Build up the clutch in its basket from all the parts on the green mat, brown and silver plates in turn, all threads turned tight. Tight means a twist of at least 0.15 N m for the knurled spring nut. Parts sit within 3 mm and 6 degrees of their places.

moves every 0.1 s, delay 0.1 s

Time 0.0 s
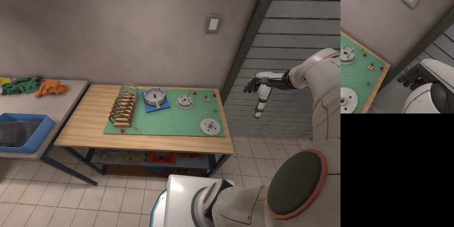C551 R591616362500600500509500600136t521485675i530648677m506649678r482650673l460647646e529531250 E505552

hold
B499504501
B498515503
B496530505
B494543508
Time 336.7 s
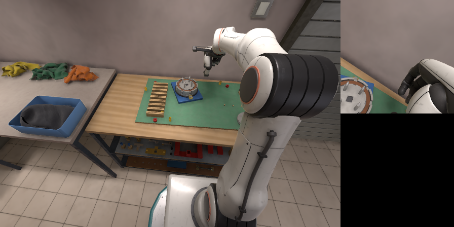C552 R556626427500600508518493598025t524534654i524599657m509561605r486557594l470556585e545538289 E505552

R537505467498514499500
R537505467498514499500
R537505466498515500500
R537505466498515500500
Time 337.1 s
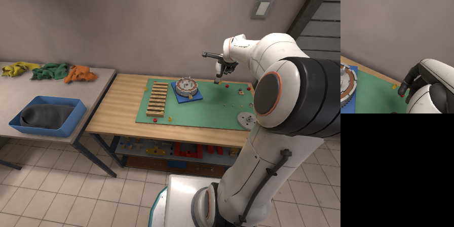C552 R572626415500600506539494592025t524534654i524599657m509561605r486557594l470556585e546532281 E505552

R537505467498514499500
R537506466498514499500
R537506466499515499500
R537505467499515499500
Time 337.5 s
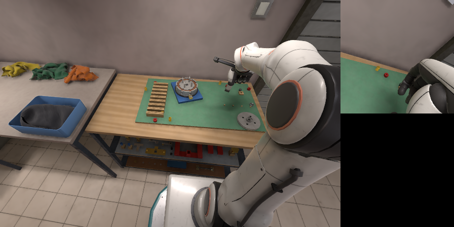C552 R586628402501600505556495583025t524534654i524599657m509561605r486557594l470556585e546531275 E505552

R537505467498515499500
R537505467498514499500
R537506467498514500500
R536508468498514500500
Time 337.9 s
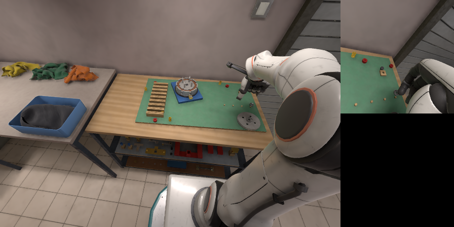C552 R605631386501600504574496567025t524534654i524599657m509561605r486557594l470556585e546530269 E505552

R534512470498514499500
R528519476499511499500
R522528481499509499500
R516535486499506499500
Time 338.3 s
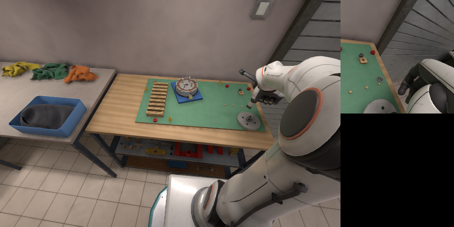C552 R616638377501600503584497554025t524534654i524599657m509561605r486557594l470556585e547530269 E505552

R510538491499504499500
R506534495499503499500
R504526498
R502517498
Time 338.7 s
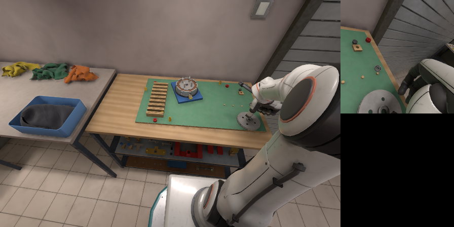C552 R620655373502600502587498549025t524534654i524599657m509561605r486557594l470556585e552532277 E505552

R500509499
hold
hold
hold
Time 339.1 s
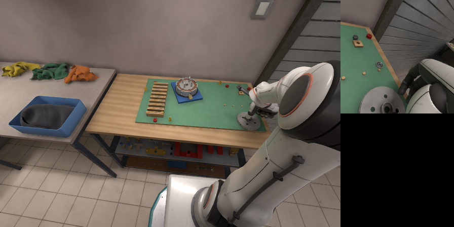C552 R620657373502600502587497549025t524534654i524599657m509561605r486557594l470556585e553532278 E505552

hold
R500502499
R501505499
R501509499
R501511500
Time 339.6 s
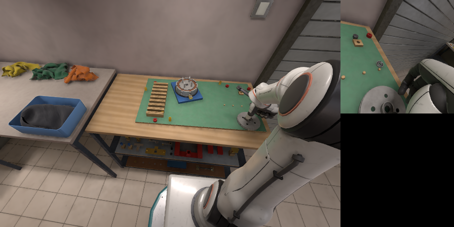C552 R621659373502600502587497549025t524534654i524599657m509561605r486557594l470556585e553532279 E505552

R500515500
R501516499
R500514499
R500512499
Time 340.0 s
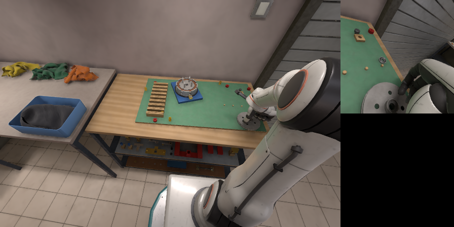C552 R621666373502600501587498549025t524534654i524599657m509561605r486557594l470556585e556534283 E505552

R500508499
R500506499
R500503499
R500501500
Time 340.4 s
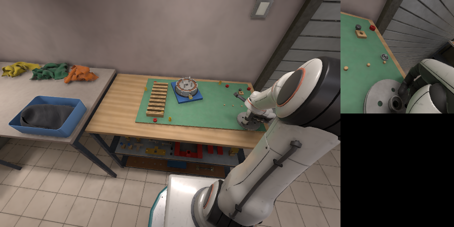C552 R621670373502600501587498550025t524534654i524599656m509561605r486557594l470556585e557535285 E505552

R500500500
hold
hold
Rt500508500i500495500
hold
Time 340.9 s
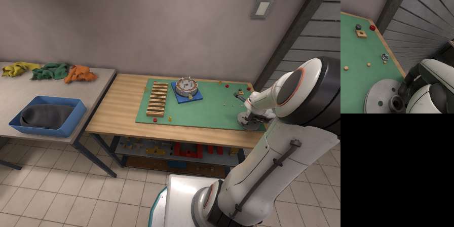C552 R621670373502600502587497549025t524534654i524599656m509561605r486557594l470556585e557535285 E505552

Ri500495500
Rt500498500i501495500
hold
Rt500501499i500497499r500500499
Rt501509497i501492496m500500496r500500496l500500497
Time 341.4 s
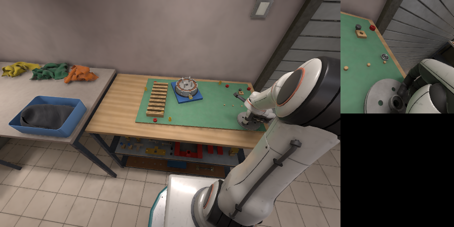C552 R621670373502600502587497549018t524537654i525592656m509561605r486557594l470556585e557535285 E505552

Rt501510497i501492496l501501496
Rm500500495r500500496
Rt501509497i502491497m500500495r500500496l501501496
Rr500500496
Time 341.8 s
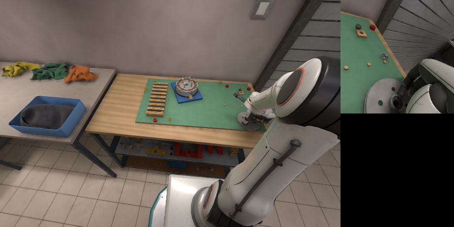C552 R621670373502600502587497549015t524540654i525590655m509562600r486557589l470557581e557535285 E505552

Rt501509498m500500496r499501496l500501497
Rm500500496r499501496l500501497
hold
Rm500500496r500501496l500501497
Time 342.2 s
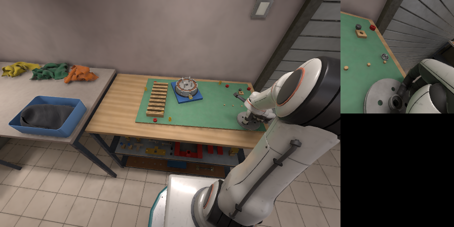C552 R621670373502600502587497549014t524540654i525590656m509562595r486557585l470558577e557535285 E505552

R499500499
Rm500501497r500502497l500501497
hold
Rm500502498r499502499
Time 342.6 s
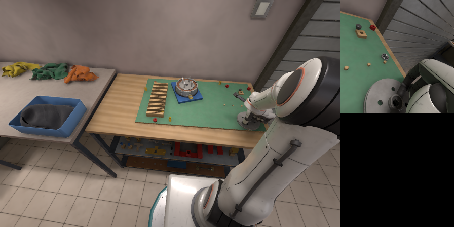C552 R621670373502600502587497549015t524541654i525590656m509562590r486559580l469559573e557535285 E505552

hold
hold
R500498499t501511496i501489496r500502499
R500496499t501514495i501486495
R500491500t501509497i501490497
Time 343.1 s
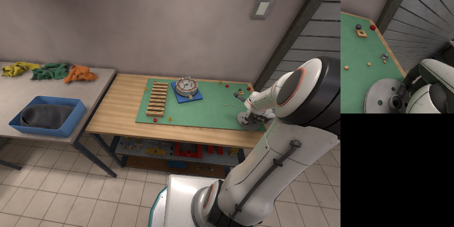C552 R621670373502600501587498549015t524541654i525590656m509564589r486561579l469559572e557535285 E505552

R499488500i502491496
R499489500t501510496i502490495
R500492499t501509497i502491496
Rt501511496i502489495
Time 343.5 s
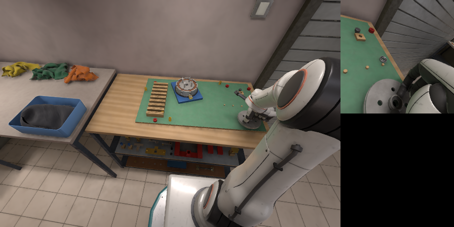C552 R621665373502600502587497549015t524540654i525590656m509564589r486561579l469559572e556534283 E505552

R500497500t501514495i502487494
Rt501516494i502485493
Rt502518493i503483492
Rt502521491i504480490
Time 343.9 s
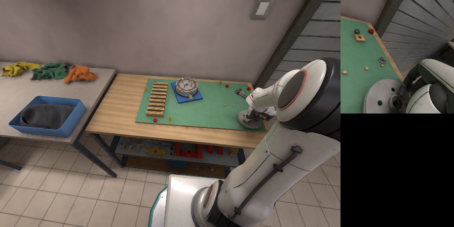C552 R621665373502600502587497549015t524541654i525590656m509564589r486561579l469559572e555533282 E505552

R499495499
R499490499t502522491i504479490
R498481501500499500500
R496472502500498500500
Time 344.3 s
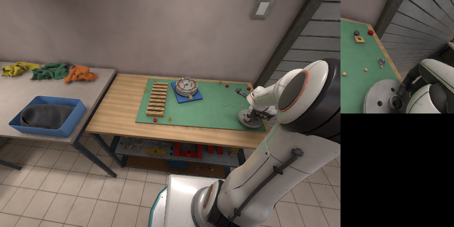C552 R620662373502600502587497550014t524541654i525590656m509564589r486561579l469559572e555533281 E505552

R494462504500497500500
R492457506500496500500
R488457508499494500500
R484462511499492501500
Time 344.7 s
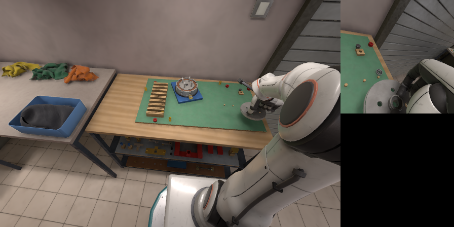C552 R618645375503600502584497554014t524541654i525589656m509564589r486561579l469559572e550531273 E505552

R478471516500489501500
R472481521500486501500
R466489526500482500500
R463496528500480500500
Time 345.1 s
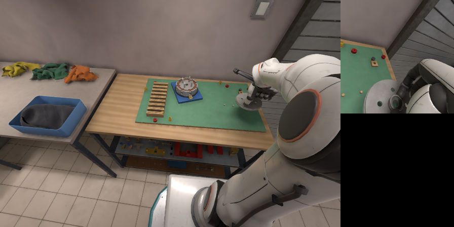C552 R605634385503600501570497572014t524541654i525590656m509564589r486561579l469559572e546530269 E505552

R462500529500480501500
R461500530501480502500
R460499530501479501500
R460500530501479501500
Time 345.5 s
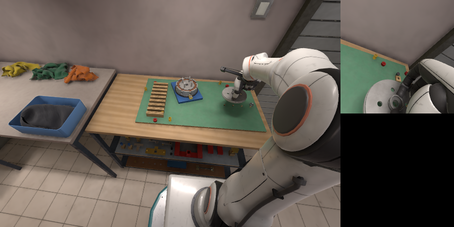C552 R590634396502600501548498588014t524541654i525590656m509564589r486561579l469559572e547530272 E505552

R460500530501480502500
R460500530501480502500
R461499529501480501500
R461499529501479501500
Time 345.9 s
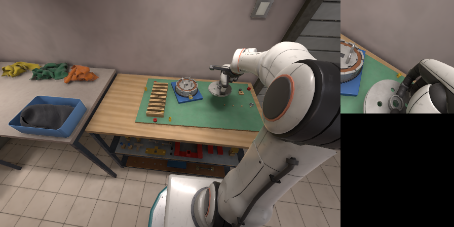C552 R572634409502600501519498598014t524541654i525590656m509564589r486561579l469559572e547532279 E505552

R460499530501479502500
R460500530501480502500
R460500530501480502500
R460499530501480502500t504523491
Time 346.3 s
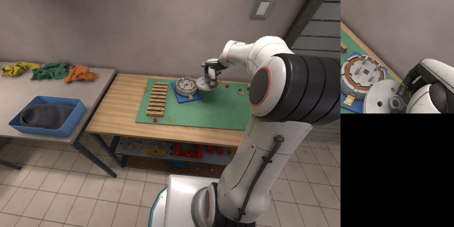C552 R552637421501600501484499599014t524541654i525590656m509564589r486561579l469559572e547539291 E505552

R461499530501480502500
R462500528501480502500
R465503526501482501500
R471505522501485501500
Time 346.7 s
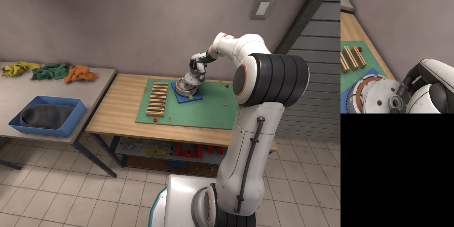C552 R535637434501600501456499590014t525541655i525590656m509564589r486561579l469559572e546547305 E505552

R479507516501489502500
R488508510501493502500
R495507504
R499505500
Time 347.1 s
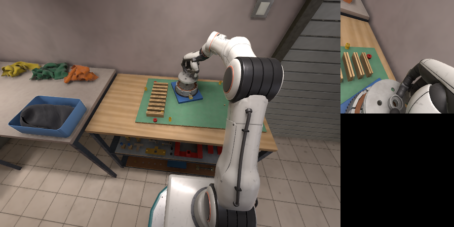C552 R529641439500600502445498584014t525541655i525590656m509564589r486561579l469559572e546552312 E505552

hold
R501500499
hold
hold
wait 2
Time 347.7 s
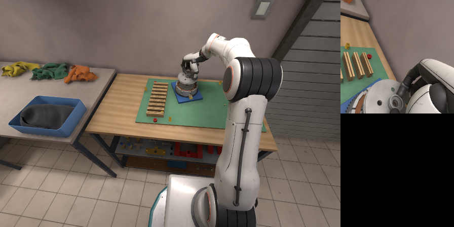C552 R529642439499600502445498584014t525541655i525590656m509564589r486561579l469559572e546552312 E505552

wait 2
R501500499500499501500
R501501500500499502500
R502503500500499503500
R501504500500499503500
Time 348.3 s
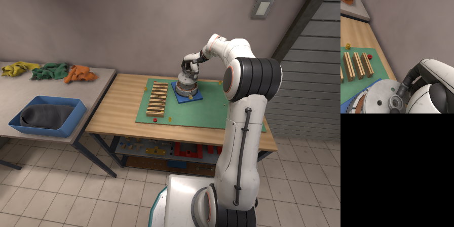C552 R529643439496600502444496583014t525541655i525590656m509564589r486561579l469559572e547553313 E505552

R501506500
R500507499
R500508499
R500509499
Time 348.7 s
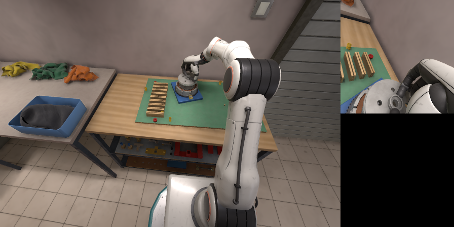C552 R529646439495600502444496583014t525541655i525590656m509564589r486561579l469559572e547554314 E505552

R500510499
R501511499500499500500
R501512499
R501515499500500500500
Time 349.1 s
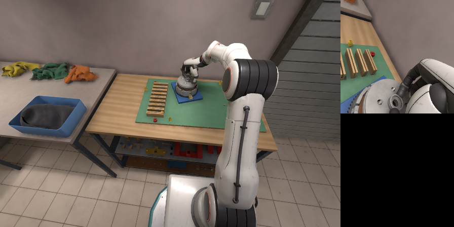C552 R529651439495600501443496582014t526541654i525590656m509564589r486561579l469559572e547555316 E505552

R501516499
R502512499
R502514500
R502509500t500522490
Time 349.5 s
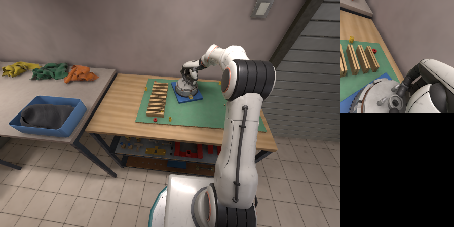C552 R529654442496600501444497583014t526541654i525590656m509564589r486561579l469559572e547554320 E505552

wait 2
Rt500517494i503483493
Rt500506498i501494498
Rt500499500i499500500
Rt500499500i500501500
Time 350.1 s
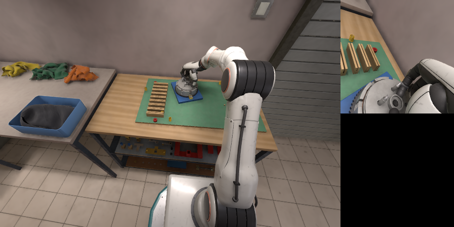C552 R529654441496600501444496583015t526541654i526590657m509564589r486561579l469559572e547554319 E505552

Rt499498500i500501500
Rt499498500i500502499
Rt498495500i499506499m500500503r500499502l500499502
Rt497493500i499508499m500496507
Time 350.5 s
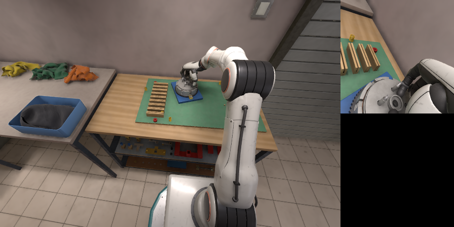C552 R529657439496600502444496583019t527538654i525593657m509564588r486561579l469559572e547557317 E505552

Rt496493500i499505500m500499510r500497508l501497507
Rt495494500m500497512r500498505l501499504
Rm500501516r500498509l501498507
Rt496498500m499502514r500499507l501499506
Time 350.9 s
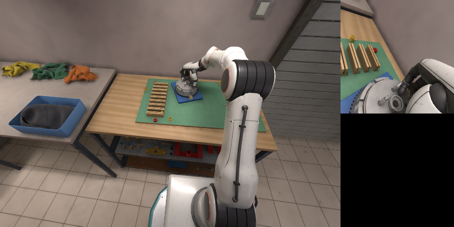C552 R528654441496600502444496582028t524531654i524600656m509560601r486558586l469557578e547554319 E505552

R503500500m499503510r500499506l501499505
Rt496500501m500502505
Rm500501504
Rt496501501m500501503l500500501
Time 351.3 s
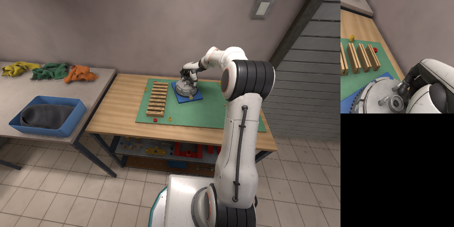C552 R528654441496600501444496583029t524531655i524600656m509563614r486557593l470555584e547554319 E505552

R503496500m500499500
R503491500t496501500m500499498
R504482501m500499497
R506474500t497502499m500501498
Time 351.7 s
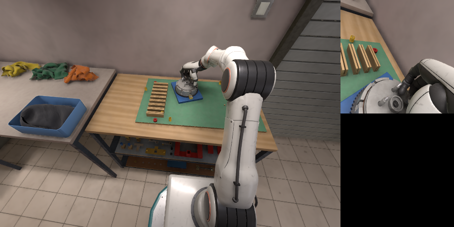C552 R528654439495600501444496583029t523531656i524600656m509562613r486557594l469555585e547556316 E505552

R512471498500500500500m500500497
R519474495500501500500t497502499m500499497
R530480491500503500500m500499497
R538487487500504500500t501502500m500499497
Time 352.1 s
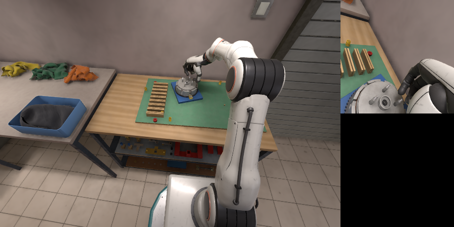C552 R534644438496600502445496584026t520533655i524600656m509561609r486557594l469555585e548553313 E505552

R544494485500504500500t503501500m500501497
R548497484500505500500
R549499484500505500500
R548499484500505499500t501500500
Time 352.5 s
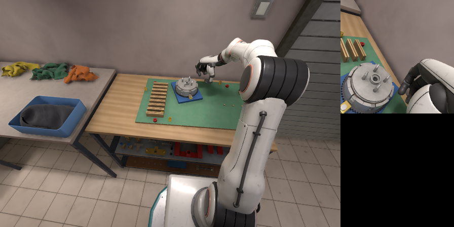C552 R554642431495600503452495587026t523534655i524600656m509562606r486557594l469555585e554549307 E505552

R547498484499505499500
R547499483499505499500
R548499484500505499500
R549499484500505499500
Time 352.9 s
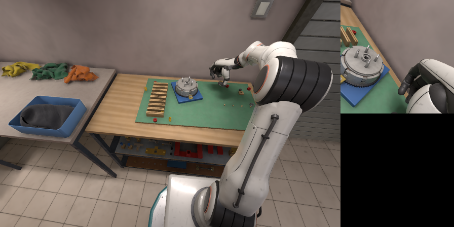C552 R575642425496600503459495591026t524534655i524600656m509562606r486557594l469555585e560548303 E505552

R549499484500505499500
R548499484500505499500
R548499484500505499500
R548499484500505499500
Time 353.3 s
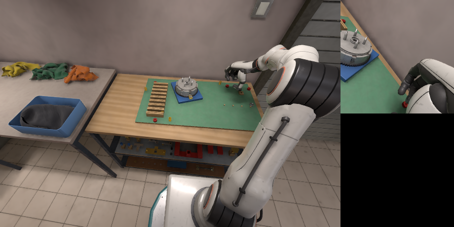C552 R600642418497600505467495594026t524534655i524600656m509562606r486557594l469555585e568548300 E505552

R548500484500505499500
R548500484500505499500
R546501485500505499500
R544503485500505499500
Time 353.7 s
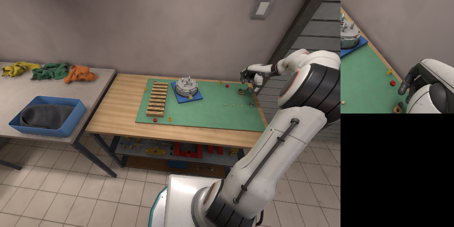C552 R616640415498600505472495596026t524534655i524600656m509562606r486557594l469555585e572548302 E505552

R537512487500505499500
R531520489500504499500
R522530492500502499500
R514534495500501499500
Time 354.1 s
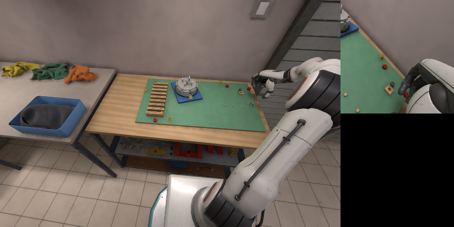C552 R639647407498600505479495598026t524534655i524600656m509562606r486557594l469555585e585552299 E505552

R507533497500501499500
R503526497
R501516498
R500508499
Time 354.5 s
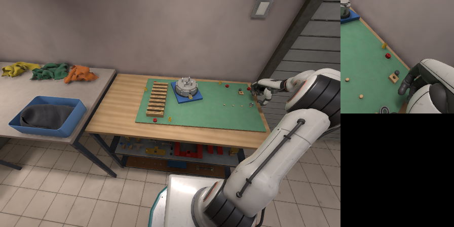C552 R635661409499600505479495598026t524534655i524600656m509562606r486557594l469555585e584557304 E505552

hold
R499500499
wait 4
R498499500
hold
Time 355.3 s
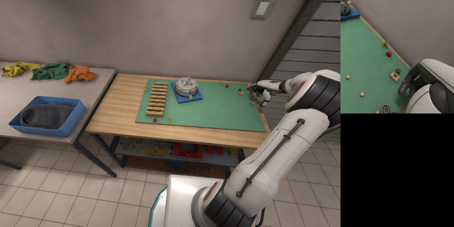C552 R635662409499600505479495598026t524534655i524600656m509562606r486557594l469555585e584557305 E505552

hold
hold
R499501499t500502500i500499500
R499503499t500506499i500496499m500500498r500500499l501500499
R500507499t500503500i500498500m500500499r500500501l501500500
